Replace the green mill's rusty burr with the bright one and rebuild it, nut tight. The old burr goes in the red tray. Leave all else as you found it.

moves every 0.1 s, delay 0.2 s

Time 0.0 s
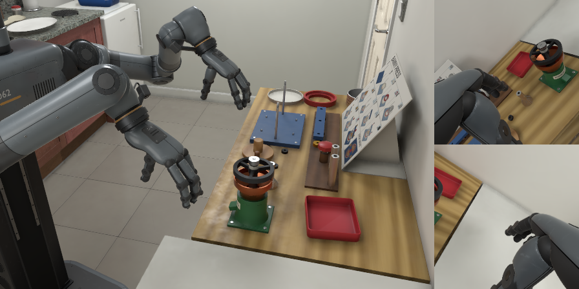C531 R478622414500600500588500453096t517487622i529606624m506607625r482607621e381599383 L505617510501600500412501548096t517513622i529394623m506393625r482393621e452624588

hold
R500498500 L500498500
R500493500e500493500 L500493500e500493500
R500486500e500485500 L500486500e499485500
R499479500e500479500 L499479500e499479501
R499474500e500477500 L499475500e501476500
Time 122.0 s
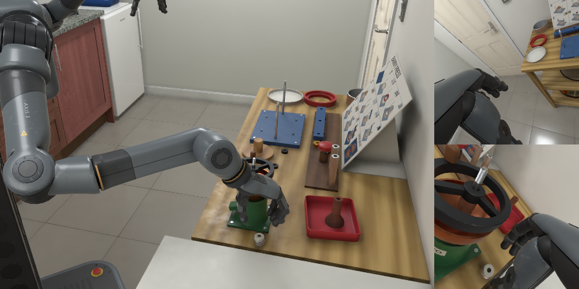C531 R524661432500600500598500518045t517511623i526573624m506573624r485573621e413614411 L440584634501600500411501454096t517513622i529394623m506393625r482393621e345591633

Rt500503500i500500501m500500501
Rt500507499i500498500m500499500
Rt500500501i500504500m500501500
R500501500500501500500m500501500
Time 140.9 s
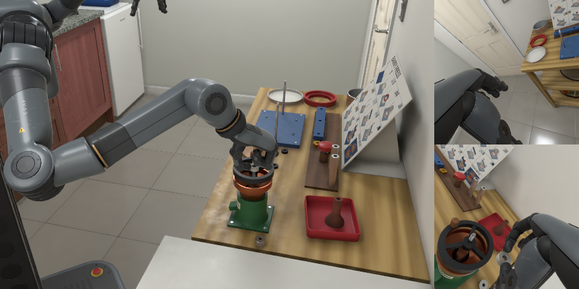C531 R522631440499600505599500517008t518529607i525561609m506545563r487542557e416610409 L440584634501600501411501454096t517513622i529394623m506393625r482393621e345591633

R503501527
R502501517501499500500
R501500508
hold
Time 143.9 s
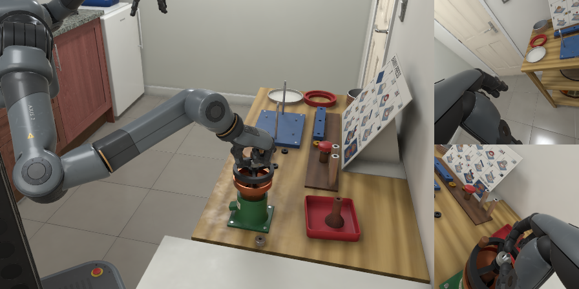C531 R524640455505599512598493517008t518529607i525561609m506545563r487542557e416616414 L440584634501600500411501454096t517513622i529394623m506393625r482393621e345591633

hold
hold
Rt500502500i500498499
Rt500499500i500499500
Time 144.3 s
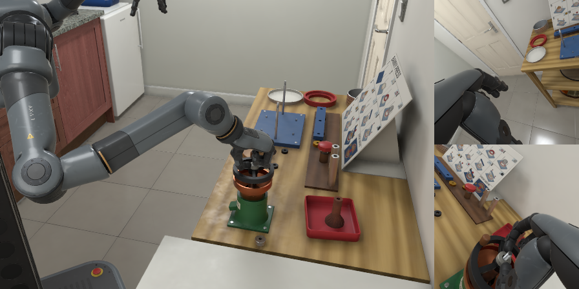C531 R524641455505599512598492517008t518529607i525561609m506545563r487542557e416617414 L440584634501600500411501454096t517513622i529394623m506393625r482393621e345591633

Ri500501500
Rt500498500i500502500
Rt500498500i500503500
R500498500t500497500i500504500
R500494500t500496500i500506500m500499504r500499504
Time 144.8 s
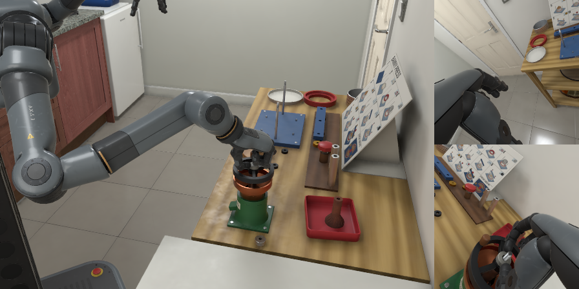C531 R524641455505599512598493517009t517527608i525562609m506545563r487542557e416617414 L440584634501600500411501454096t517513622i529394623m506393625r482393621e345591633

R500488499t500498500m500498507r500498506
R500478496t500499500m500498507r500498506
R500471490499500500500m500500506r500499505
R501477476496500502500i500501500m500501505r500500504
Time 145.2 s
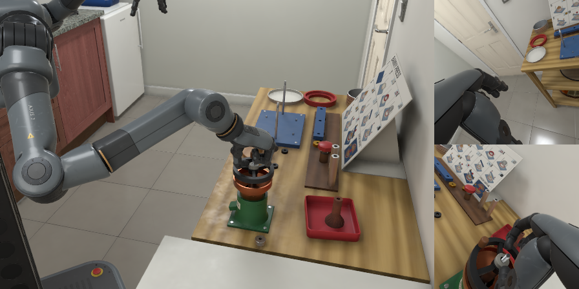C531 R524639455505599512598493517016t517523608i526568609m506544567r487541561e416616414 L440584634501600500411501454096t517513622i529394623m506393625r482393621e345591633

R502487462493500503500
R503495458493501503500
R502498462494501503500
R502499473495500502500
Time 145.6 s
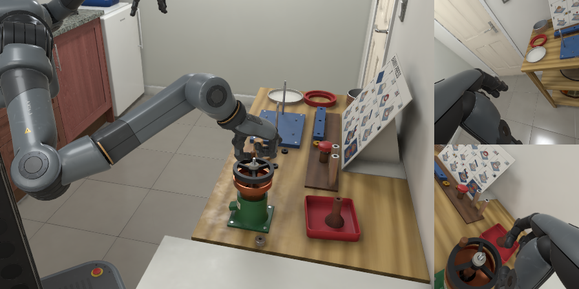C531 R524629445503600507598495518016t517523608i526569609m506544574r487540566e418611410 L440584635501600500411501454096t517513622i529394623m506393625r482393621e345591633

R501499484497500501500
R500499492
R500499497499500500500
R500500500
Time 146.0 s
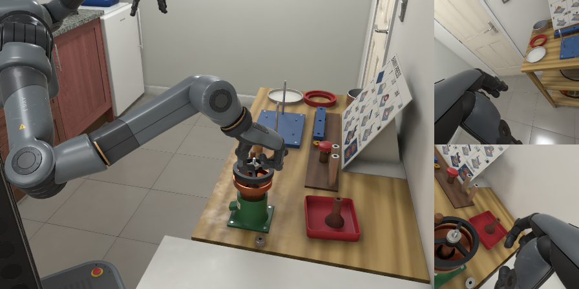C531 R525629432500600500599500517017t517523608i526569609m506544574r487540566e418607407 L440584634501600500411501454096t517513622i529394623m506393625r482393621e345591633

hold
hold
hold
Rt500499501i500503501m500500501
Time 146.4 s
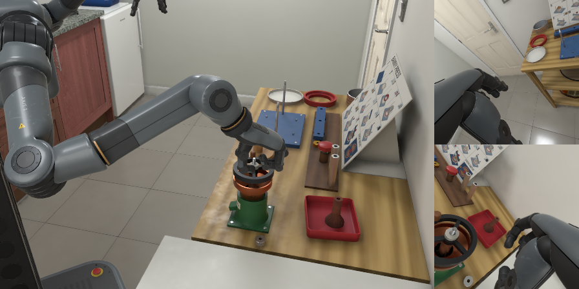C531 R525629431500600500599500517017t517523608i526569609m506544574r487540566e418607407 L440584634501600500411501454096t517513622i529394623m506393625r482393621e345591633

Rt499489510i501516506m500503512r500500506
Rt499470514i503534506m500527534r500510529
Rt499453505i505549499m500565537r497548547
Rt501453489i504540493m500578518r494575534
Rt501469485i503525491m500555500r494573508
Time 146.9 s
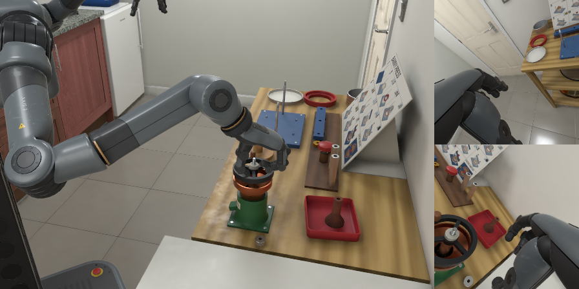C531 R525629432500600500599500517057t516503621i528595616m506558601r487544587e418607407 L440584634501600500411501454096t517513622i529394623m506393625r482393621e345591633

Rt501486489i501510494m500526493
Rm500511495r498518492
Rr499510494
Rt500503502i500499501m500499501r500502500
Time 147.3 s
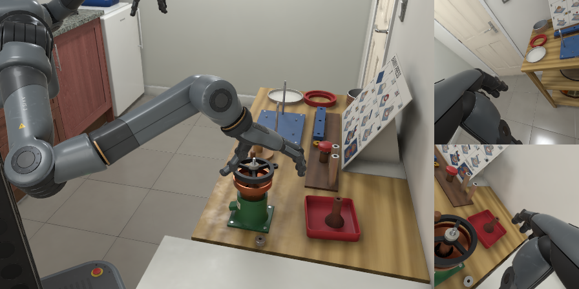C531 R525629432500600500599500517096t517464607i532629607m506627610r480623608e418607407 L440584634501600500411501454096t517513622i529394623m506393625r482393621e345591633

R500504500t500509508i499493506m500491507r501494506
R500510500t500511509i499489510m500488510r501489509
R500516499t500511507i499489509m500488509r501488509
R500520499t500511505i499488508m500488508r501488508
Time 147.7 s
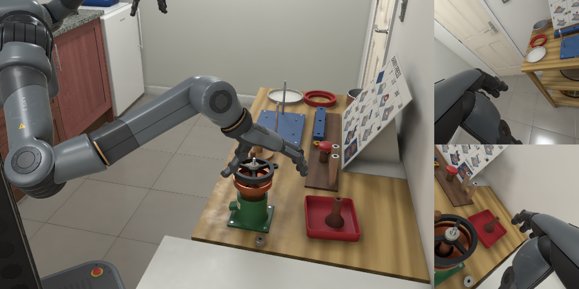C531 R525630432500600500599500517096t517469612i531625610m506625613r480624609e418607407 L440584634501600500411501454096t517513622i529394623m506393625r482393621e345591633

R500523500i499487508m500487507r501488507
R500523500i499488507m500488505r501488505
R500522500t500503501i499488505m500488502r501489502
R500522500t500504502i499487502m500489500r501489501
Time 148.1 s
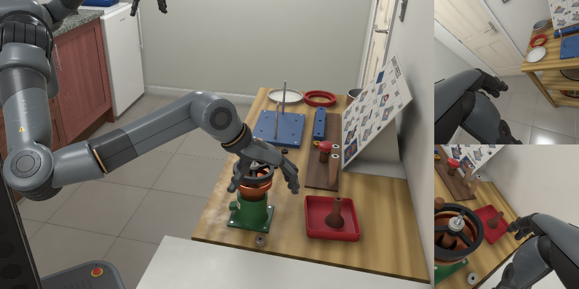C531 R524639431500600500599500517096t517482619i530611621m506609623r482609620e416610408 L440584634501600500411501454096t517513622i529394623m506393625r482393621e345591633

R500522500t500505503i499491501m500488500r501488500
R500522500t500509503i499490499m500488500r501488500
R500522500t500512502i499488500m500487500r501489500
R500523500t500513502i499488500m500488500r501488500
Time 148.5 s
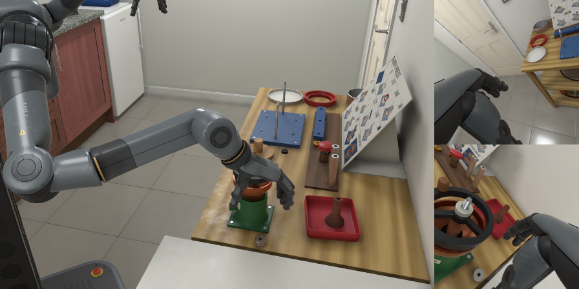C531 R524648431500600499598500517092t517486622i528596625m506594624r483594621e415612410 L440584634501600500411501454096t517513622i529394623m506393625r482393621e345591633

R500523500t500510500i499487500m500488500r501488500
R500522500t499510499i499489500m500494500r501490500
R500522499t499510500i500495500m500495500r500495500
R501522499t500512500i500496500m500496500r500497500
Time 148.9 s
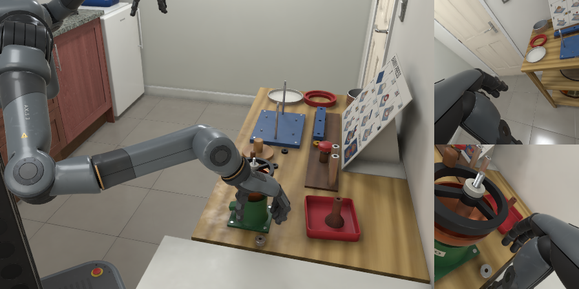C531 R524658431500600499598500517061t517501624i526579625m506578624r485579621e413615412 L440584634501600500411501454096t517513622i529394623m506393625r482393621e345591633

R501519500501501500500t500512500i500498500m500497500
R500515500t500501500m500499500
R499508500500500500500t500503500i500497500m500498500
R499503500t500503500i500499500m500499500
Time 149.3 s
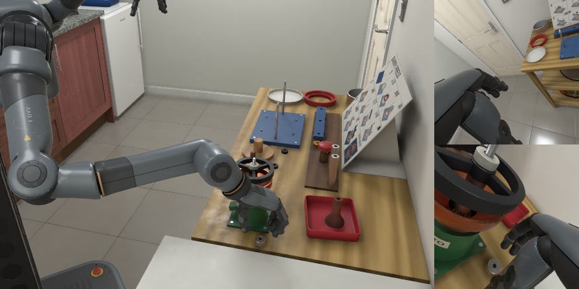C531 R524667431500600500599500517043t517515624i526574625m506574624r485575621e413618414 L440584634501600500411501454096t517513622i529394623m506393625r482393621e345591633

Ri500499500
Rt500502500i500501500m500501500
Rt500502500
R500502500t500502500i500501500
R501506500
R501511500
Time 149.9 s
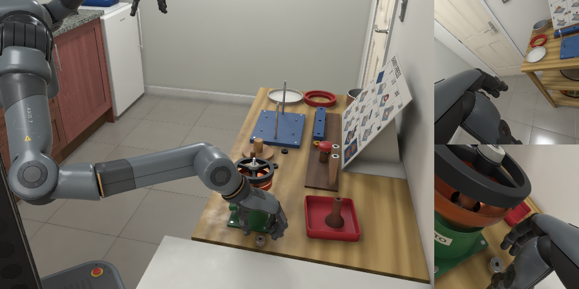C531 R524669431500600500599500517039t517518624i526573625m506574624r485574621e413618415 L440584634501600500411501454096t517513622i529394623m506393625r482393621e345591633

R501515500
R500514500
R500509500t500502500i500498500m500499500r500498500
R500505500t500505500i500495500m500495500r500495500
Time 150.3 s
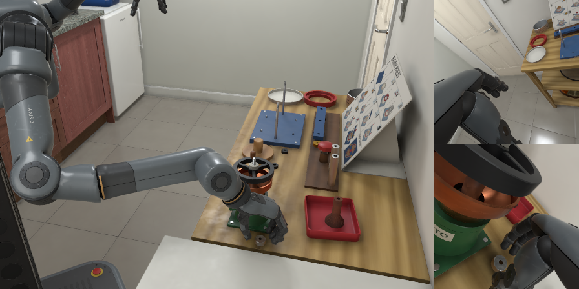C531 R524673431499600500599501517038t517519624i526574625m506574624r485574621e413619416 L440584634501600500411501454096t517513622i529394623m506393625r482393621e345591633

Rt500505500r500495500
Rt500505500i500495500m500495500r500495500
Rt500505500i500495500m500495500r500495500
Rt500505500i500495500m500495500r500495500
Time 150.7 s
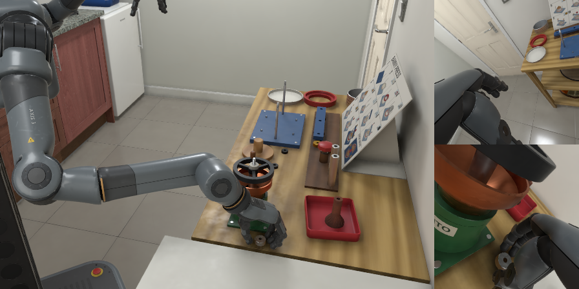C531 R525676432500600500599500517030t517523624i526570625m506570624r485570621e413620417 L440584634501600500411501454096t517513622i529394623m506393625r482393621e345591633

Rt500504500i500495500m500495500r500495500
Ri499495500m500495500r500495500
Rt500505498i500498499m500499499r500495500
Rt501512497i500495498m500499499
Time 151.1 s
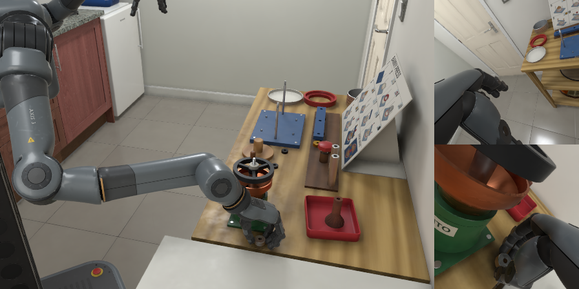C531 R525676432500600500599500517021t517527624i525564625m506565625r486564621e413620417 L440584634501600500411501454096t517513622i529394623m506393625r482393621e345591633

Rt502518494i499493497m500497498
Rt502517495i499491497m500495498
R500500500i499490497m500494498r500499500
Rm500493498
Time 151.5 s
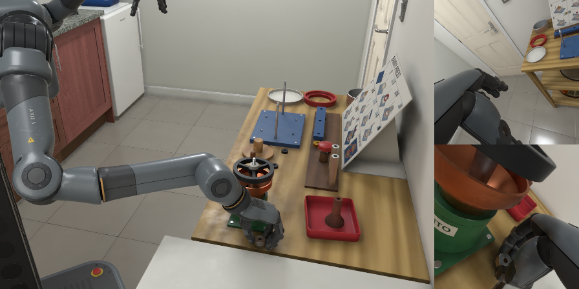C531 R525676432500600500599500517018t517530623i525564625m506565625r486559621e413620417 L440584634501600500411501454096t517513622i529394623m506393625r482393621e345591633

hold
hold
R500495500
R499488500500500499500
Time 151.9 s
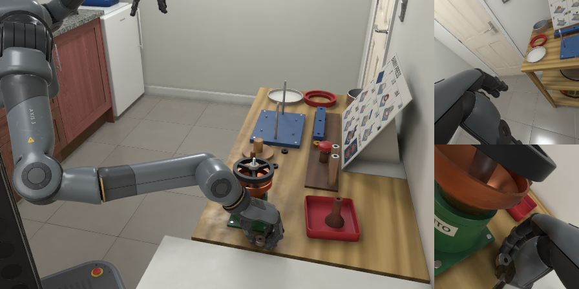C531 R525676432500600500599500517018t517530623i525563624m506565625r486559621e413620417 L440584634501600500411501454096t517513622i529394623m506393625r482393621e345591633

R499475500
R499462500e500488488
R499452500
R499448500
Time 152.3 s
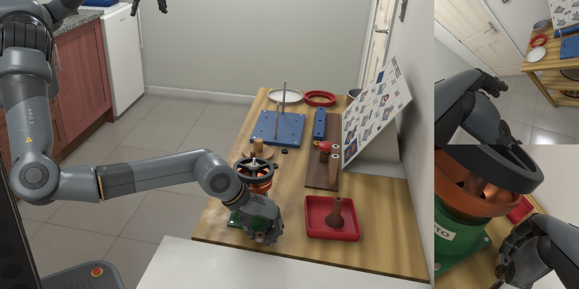C531 R524671431500600500599500517018t517530623i525563624m506565625r486559621e412619415 L440584634501600500411501454096t517513622i529394623m506393625r482393621e345591633

R499445501
R499445501
R499446504
R498448510
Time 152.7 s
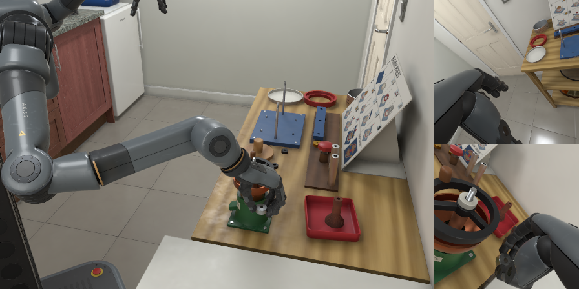C531 R524648431501600500599499517018t517530623i525563624m506565625r486559621e414612410 L440584634501600500411501454096t517513622i529394623m506393625r482393621e345591633

R497460522500499501500
R496475534
R495489541
R495497541
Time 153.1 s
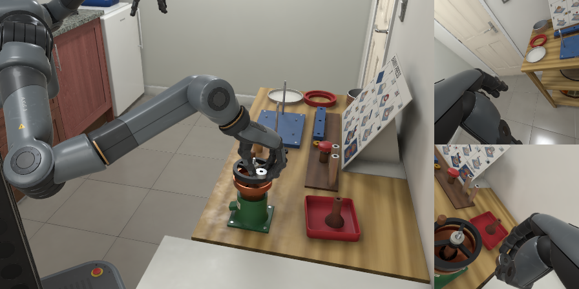C531 R524627436501600500599499517018t517530623i525563624m506565625r486559621e419607407 L440584634501600501411501454096t517513622i529394623m506393625r482393621e345591633

R495500533
R497501522
R499500511
R499500503
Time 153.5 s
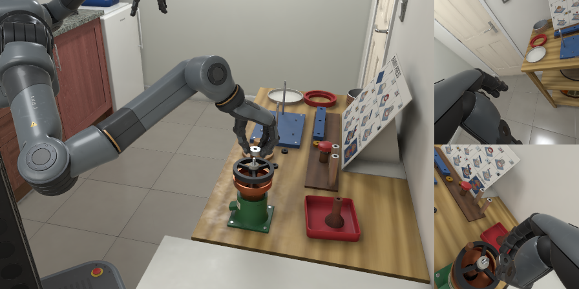C531 R522625453500600500598500517018t517530623i525563624m506565625r486559621e423607409 L440584635501600500411501454096t517513622i529394623m506393625r482393621e345591633

hold
hold
R501505500
R501509501
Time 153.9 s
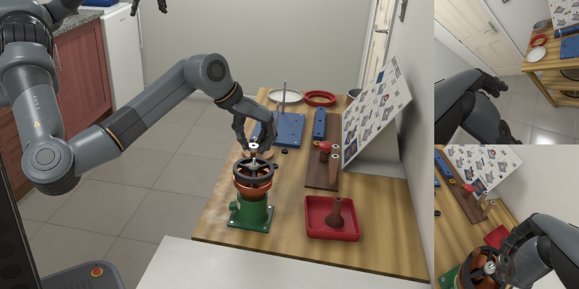C531 R522625456500600500598500518018t517530623i525563624m506565625r486559621e424608410 L440584634501600501411501454096t517513622i529394623m506393625r482393621e345591633

R501510501
R500508500
R500507500
R500506500
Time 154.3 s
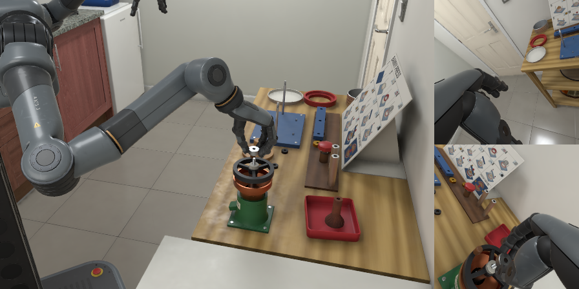C531 R522628456500600500598500518018t517530623i525563624m506565625r486559621e424608410 L440584634501600500411501454096t517513622i529394623m506393625r482393621e345591633

R500505500
R500505500
hold
hold
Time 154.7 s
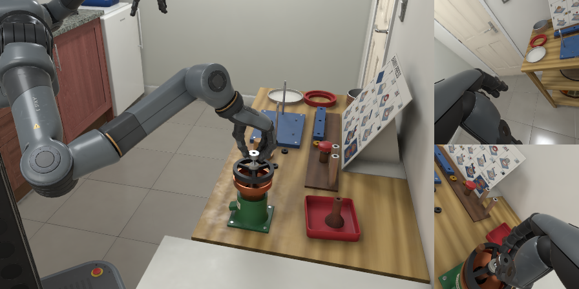C531 R522630456500600500598500518017t517530623i525563624m506565625r486559621e423609410 L440584634501600500411501454096t517513622i529394623m506393625r482393621e345591633

hold
R501504499
R502504499
R502504500
R501502501t502514496m500493497
